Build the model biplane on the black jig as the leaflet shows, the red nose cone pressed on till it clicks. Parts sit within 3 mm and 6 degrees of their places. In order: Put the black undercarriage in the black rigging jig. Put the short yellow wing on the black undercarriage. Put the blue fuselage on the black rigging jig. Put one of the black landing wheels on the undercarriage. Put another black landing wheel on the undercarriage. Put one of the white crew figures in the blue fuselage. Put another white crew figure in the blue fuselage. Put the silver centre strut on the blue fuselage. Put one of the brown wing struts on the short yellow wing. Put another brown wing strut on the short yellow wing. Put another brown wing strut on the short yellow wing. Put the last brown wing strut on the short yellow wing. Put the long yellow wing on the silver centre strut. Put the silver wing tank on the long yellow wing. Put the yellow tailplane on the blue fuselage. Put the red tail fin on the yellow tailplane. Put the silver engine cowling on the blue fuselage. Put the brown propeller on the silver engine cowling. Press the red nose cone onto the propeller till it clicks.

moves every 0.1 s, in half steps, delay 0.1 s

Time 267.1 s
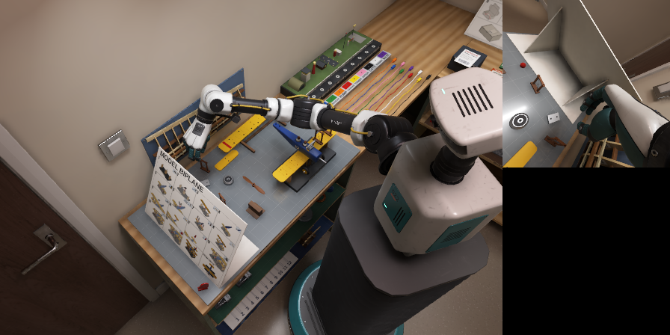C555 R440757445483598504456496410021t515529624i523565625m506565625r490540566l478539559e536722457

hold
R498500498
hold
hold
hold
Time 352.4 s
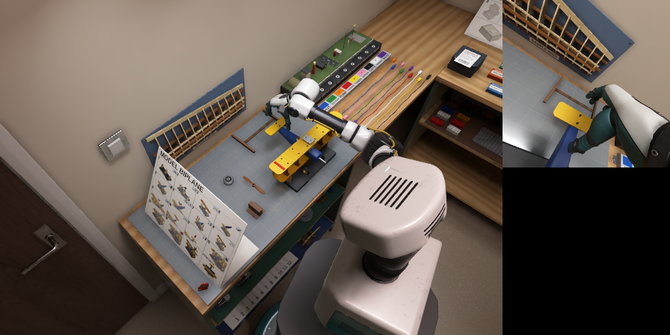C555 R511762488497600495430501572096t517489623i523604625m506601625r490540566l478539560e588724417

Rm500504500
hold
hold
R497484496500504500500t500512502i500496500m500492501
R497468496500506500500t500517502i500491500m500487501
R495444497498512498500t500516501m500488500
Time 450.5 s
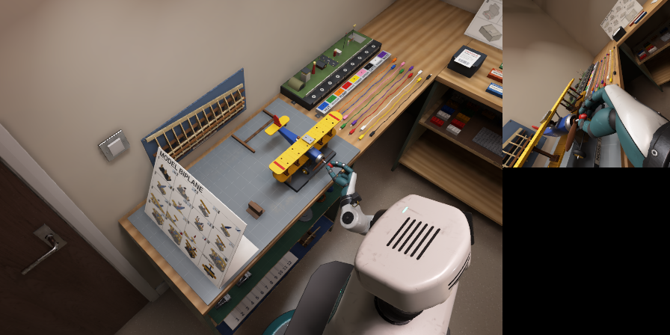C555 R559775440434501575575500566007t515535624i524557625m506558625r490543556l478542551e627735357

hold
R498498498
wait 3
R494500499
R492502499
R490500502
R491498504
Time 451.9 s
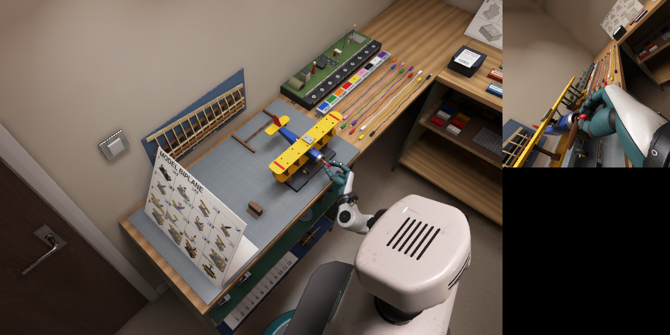C555 R557776441434501575575500566007t515535624i524557625m506558625r490543556l478542551e625737358

R492496503t501513496
R492496503
hold
hold
R496496499
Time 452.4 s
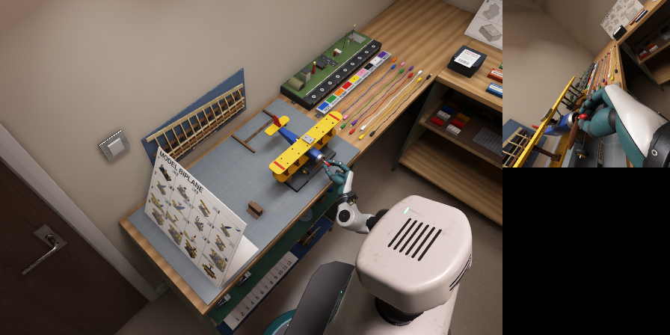C555 R557776442434501575575500566007t515535624i524556625m506558625r490543556l478542551e625737358

R499496496
R503496493
R504498491t501511497i499496499m500494498
Rt501509497i499497499m500495498
hold
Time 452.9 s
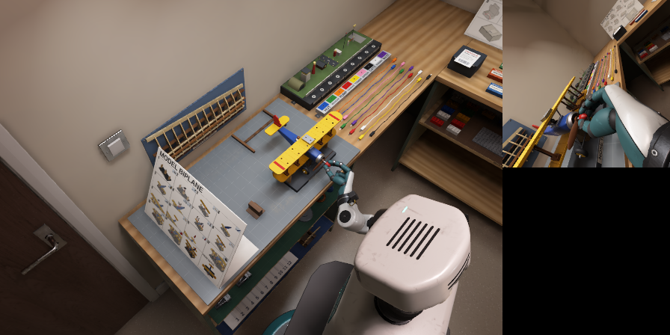C555 R557776441434501575575500566008t515535624i524557625m506558626r490543556l478542551e626736357

hold
hold
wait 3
R498496500
R496498503500498498500
R495498505
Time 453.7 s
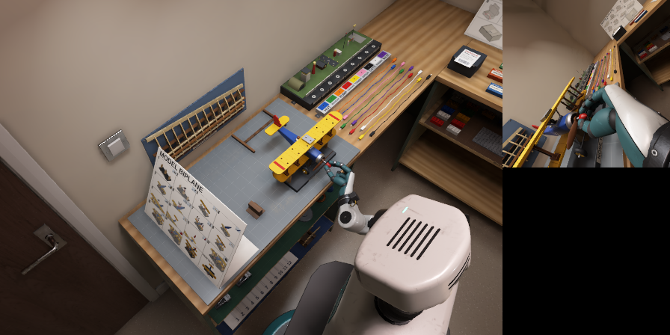C555 R558776441434501575575500566008t516535624i523557625m506558626r490543556l478542551e626736357

R493498505
R491496506
R491496504
R492496503
R491496504t500510497i499495498m500494497
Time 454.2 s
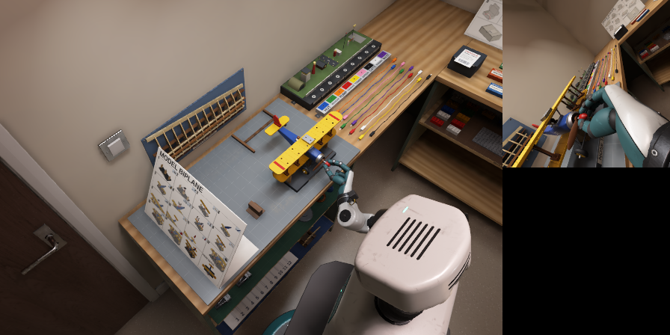C555 R557776442434502575575500566008t516535624i523557625m506558626r490543556l478542551e626736358

Rt500511497m499493497
R492498503t500513496i499494498
hold
Rt500511497i499495499
Rt500509498i499496499m500494498
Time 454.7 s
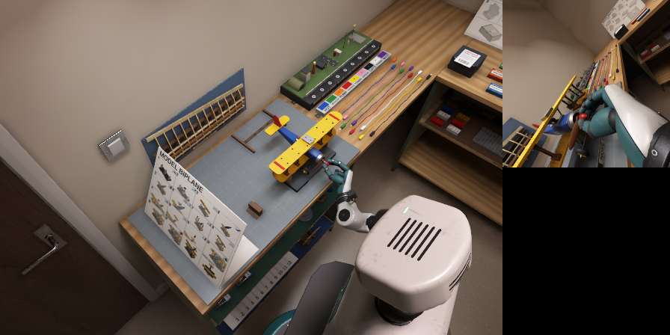C555 R556776442434502575575500566007t516535624i524557625m506558625r490543556l478542551e625737358

Rt500510497i499495498
Rt500512496i499494498m500493497
R496498501t500511496i499495498m500494497
R492498503t499509497i499496499m500495497
R493498505
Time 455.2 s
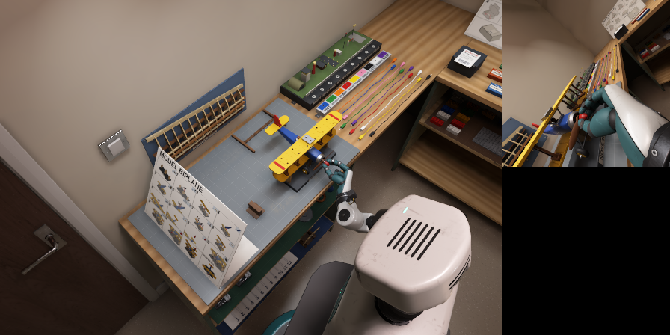C555 R556776443434502575575500566007t515535624i524557625m506558626r490543556l478542551e625737358

R493498505
R493498505
R493498507t500510497i499495498m500494498
R493498507t500511497
Rt500512496i499494498m500493497
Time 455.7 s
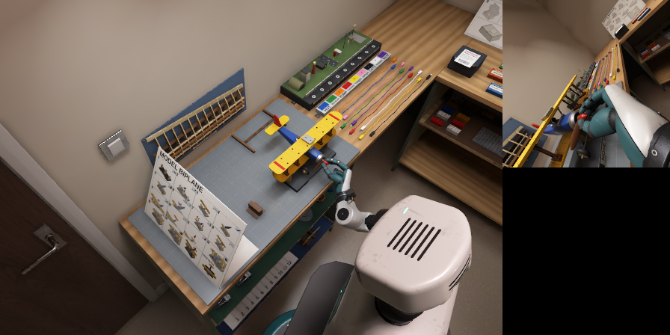C555 R555776444434502575575500566007t515535624i524557625m506558625r490543556l478542551e624737359

hold
hold
R496498501
R498498498
R501498496
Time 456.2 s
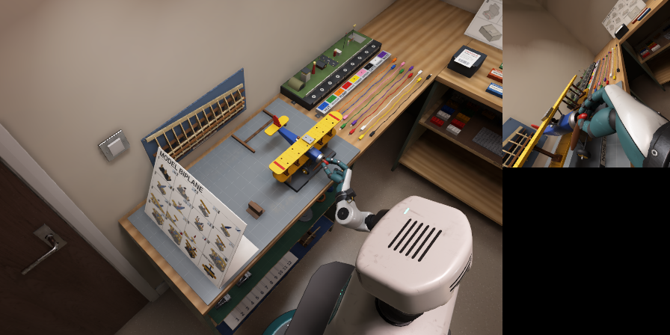C555 R555776444434502575575500566007t515535624i524557625m506558625r490543556l478542551e624737359

R503498493
hold
Rt499508498i499496499m500495498
Rt499510497i498495498
Rt500511497m500494497
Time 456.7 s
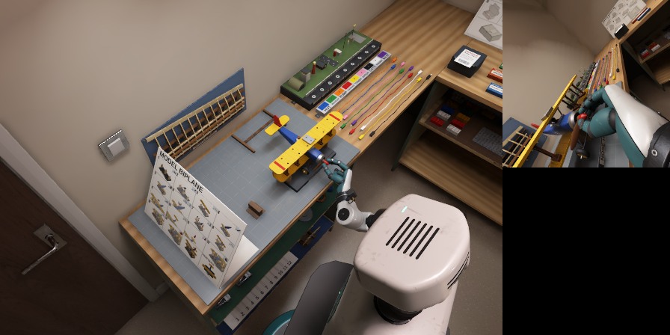C555 R556776443433502575575500567008t515535624i523557625m507558626r490543556l478542551e625737359

Rt500513496i498494498m499493497
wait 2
R498498498t500512496
R496498501
hold
Rt500508498i499495498m500494498
hold
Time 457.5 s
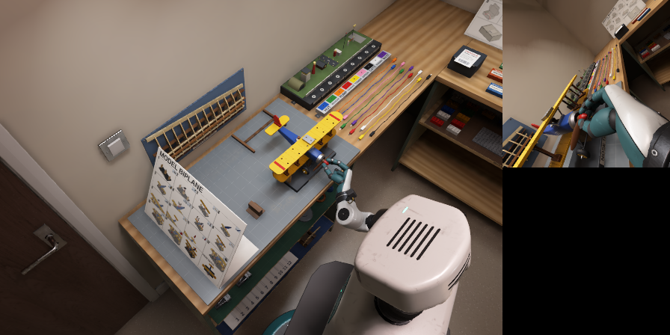C555 R556776443434502575575500566008t515534625i524557626m506558626r490543556l478542551e625737359

hold
Rt500505499i500498500m500497499
Rt500501500i500500501m500501500
Rt500498500i500502500m500503500
Rt500496500i500504500m500504500
Ri500504499m500504499
Rm500503500
Ri500502500m500502500r500499502l500499501
Rm500501500r500499504l500498505
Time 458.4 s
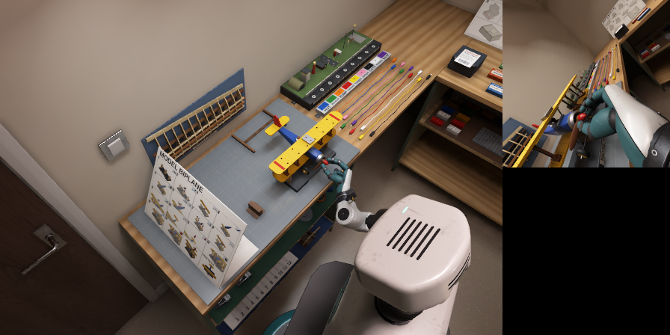C555 R556776443434502575575500566017t515530625i524562625m506563626r490543556l478542551e625737359

R499498496l500499504
R503498493r500499506l501498504
R512496486l501499504
R522494474r500499505l501499504
R534490463r500500502
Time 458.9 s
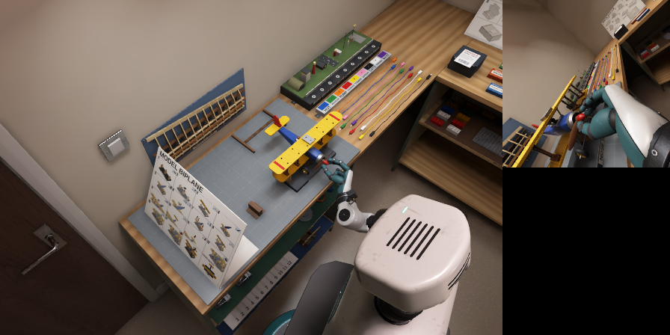C555 R557776442434502575575500566018t515530625i524563626m506564626r490541563l479539557e627735358

R542482454r500500502
R547472449l500500501
R549468446
R544470453
R534476463
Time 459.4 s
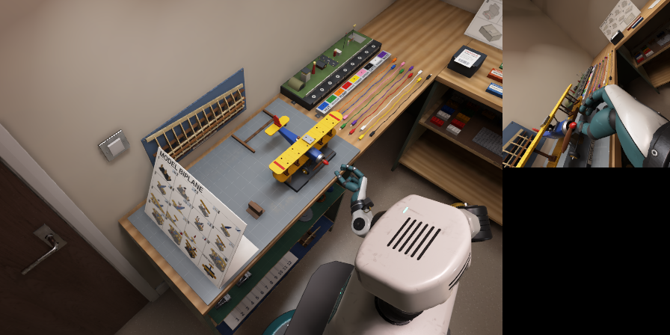C555 R569771430434502575575500566018t515530625i524563626m506564626r490541566l479539559e637722357

R518484478
hold
R497496496
hold
hold
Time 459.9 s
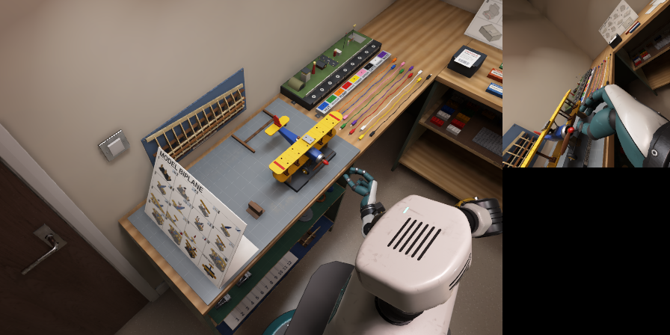C555 R573769426434502575575500566018t515530625i524563626m506564626r490541566l479539559e639719357

R500500510t500499500i500502500m500501500
R502504524
R506510544
R509514561500502500500
R513518581
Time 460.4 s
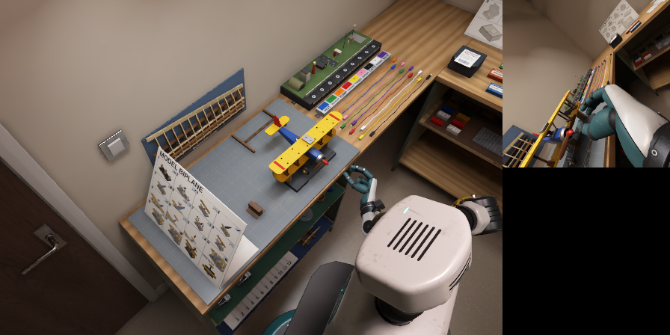C555 R574770432433502575575500567020t515529625i524565626m506564626r490541566l479539559e637719362

R516520597
R517524605
R520524608
R517524605500502500500
R514522599
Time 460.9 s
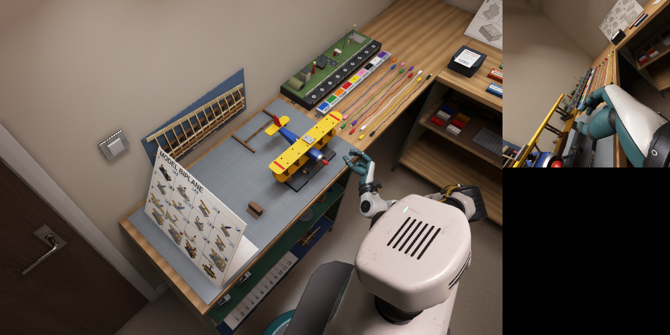C555 R578777457434501575575500566020t515529625i524565626m506565626r490541566l479539559e629723371

R508518586500502500500
R501512571
R493508552
R490504536
R489500520500500500500
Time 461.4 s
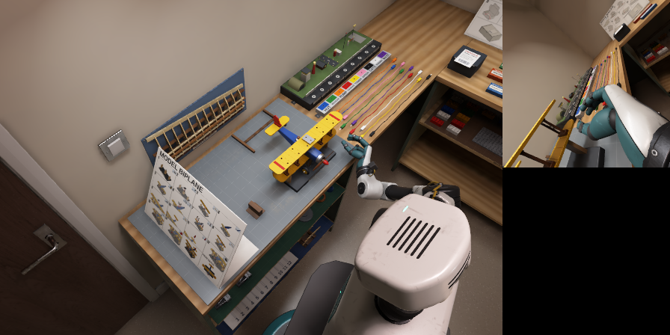C555 R579781475434500575575500566020t515529625i524565626m506565626r490541566l479539559e620730375

R492498510
hold
R496496499
hold
hold
hold
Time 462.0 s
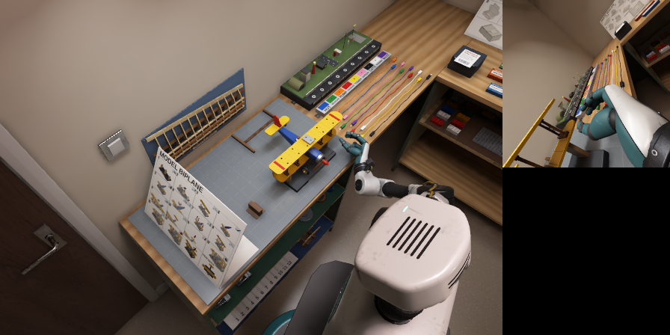C555 R578781478434500575575500566020t515529625i524565626m506565626r490541566l479539559e619731376

hold
hold
hold
R498494498
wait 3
R491498506
R484498511
R477498518502498502500
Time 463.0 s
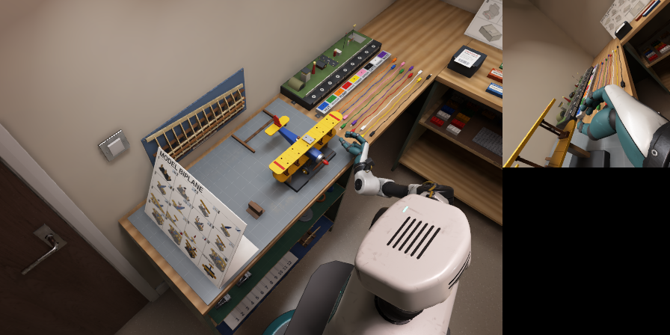C555 R577781479434500575575500566020t515529625i524565626m506565626r490541566l479539559e618732376

R475496519
R481496516
R485496509
R491496504
R492496503
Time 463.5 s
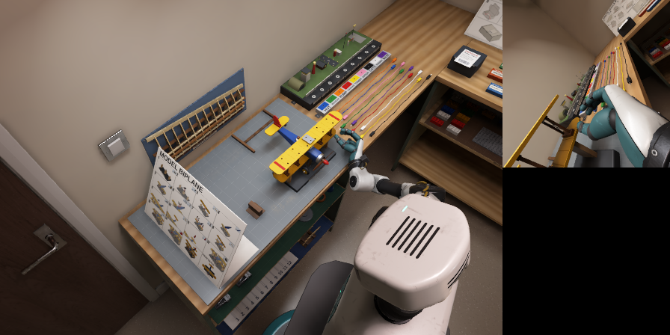C555 R573781482434499575575500566020t515530625i524565626m506565626r490541566l479539559e614734377

Rt500499500
hold
hold
Rt500499500
hold
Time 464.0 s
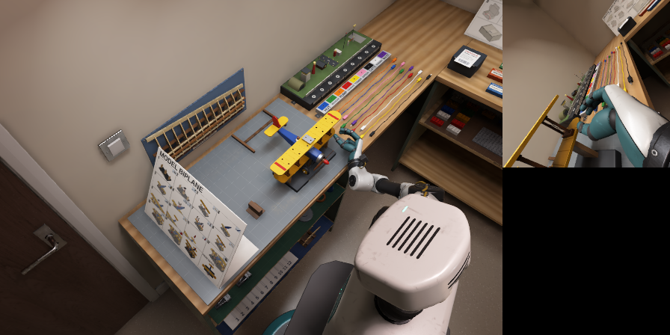C555 R573781483434499575575500566021t515529625i524565626m506565626r490541566l479539559e613735378

hold
R501496494
R506496489
R512500475
R515502461500498500500
R515510440498496498500
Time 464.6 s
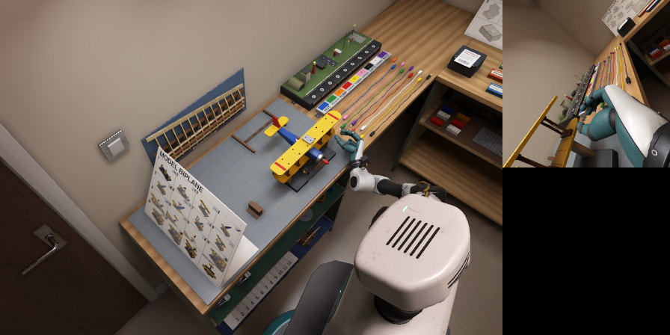C555 R575782480434499575575500566021t515528625i524565626m506565626r490541566l479539559e617733376

R511514425498494498500
R496520411496492499500
R479522406496492499500
R456522406495490497500
R441522409495488497500
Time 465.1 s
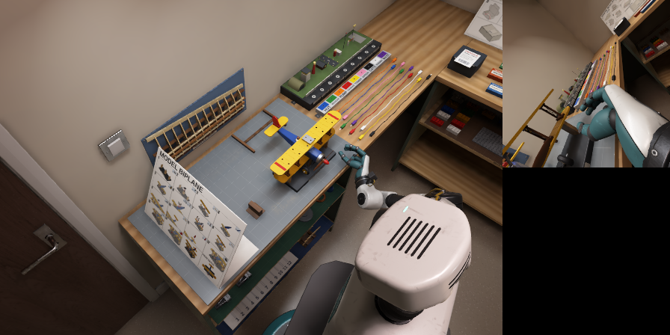C555 R575787460430503571571502570021t515528625i524565626m506565626r490541566l479539559e625732367

R427520412496486499500
R421516415498488500500
R418508418498488500500
R418500418500488500500
R416490418500488500500
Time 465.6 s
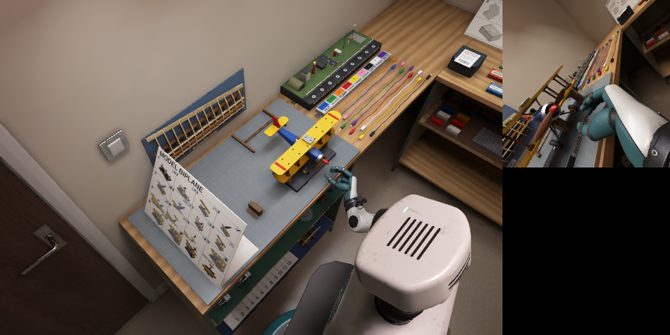C555 R557791438423505564564503577021t515528625i524565626m506565626r490541566l479539559e624740354

R414484418502488500500
R412476429504490501500
R410474439504490501500
R417474460504492501500
R425478477504494501500
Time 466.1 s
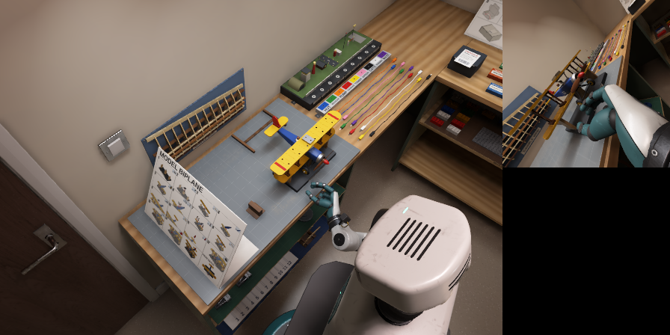C555 R536786420418503558558501582021t515528625i524565626m506565626r490541566l479539559e618748342

R438482497
R447486510502498502500
R462492517
R473496517
R484498513
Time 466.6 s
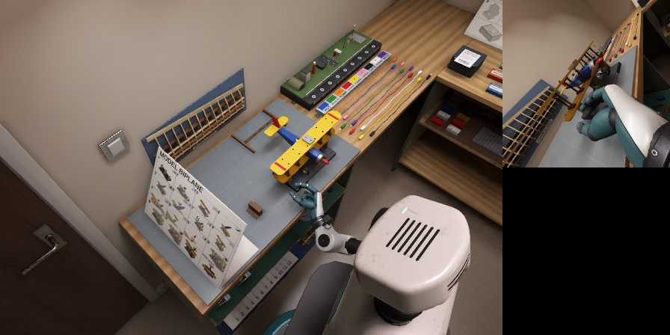C555 R524783421417500556556500583021t515528625i524565626m506565626r490541566l479539559e610753342

R489498508
R494500503
R496498501
hold
hold
hold
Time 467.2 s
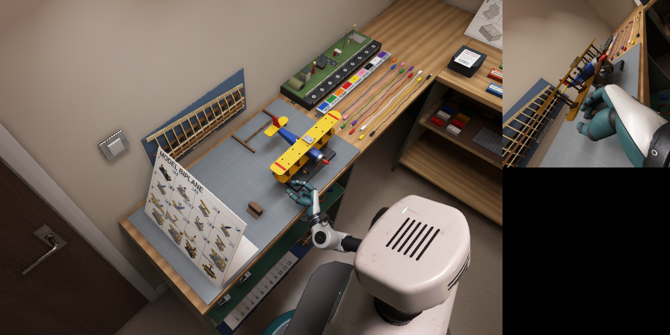C555 R522783423417500556556500583021t515528625i524565626m506565626r490541566l479539559e609754343

hold
hold
R498500500
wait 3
R492496501502498500500
R489496504502496502500
R487496506
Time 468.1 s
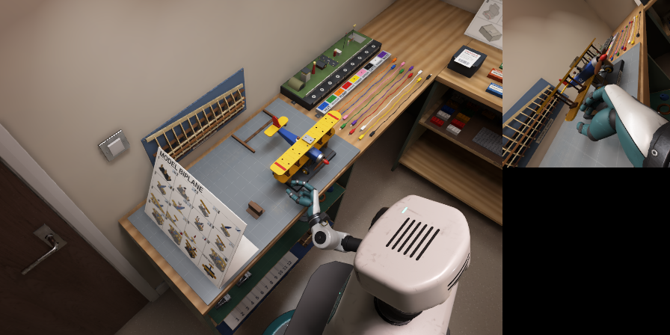C555 R521783423417500555555500583021t515528625i524565626m506565626r490541566l479539559e609754344

R489498508
R491498506502500500500
R492498503
R494498501
R494498501
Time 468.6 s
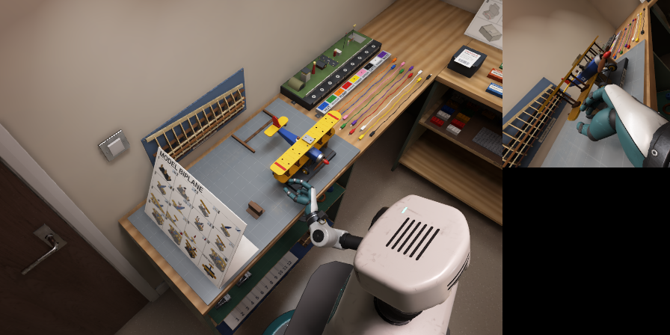C555 R520783424416499555555499584021t515528625i524565626m506565626r490541566l479539559e607754345

hold
R494498503
hold
hold
hold
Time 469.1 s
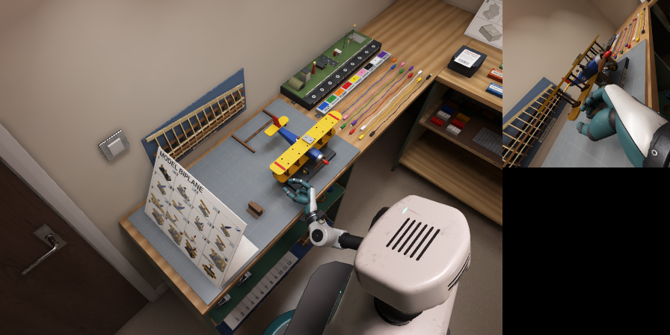C555 R519783425416499555555499584021t515528625i524564625m506565626r490541566l479539559e607755345

Ri500501500
hold
hold
R503498493t500489500i500513500m500511500
R510496486i500516499m500512499
